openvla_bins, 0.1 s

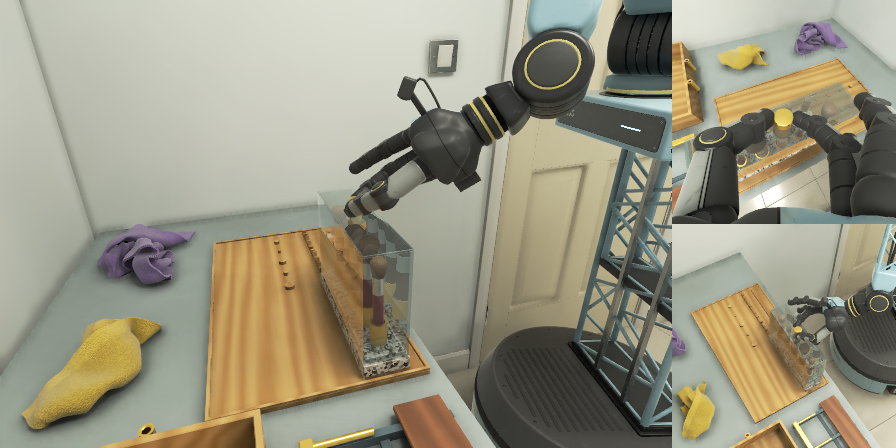R 38 -36 574, -78 49 40, 21 -40 89, 19, tips 0 -23 175, 30 94 176, 0 19 178, -30 94 176. Base. Camera 417, -4 -92 -40

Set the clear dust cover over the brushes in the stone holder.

128 128 128 128 128 128 8 128 128 128 128 128 128 128 128 128 128 128 128 128 128 128
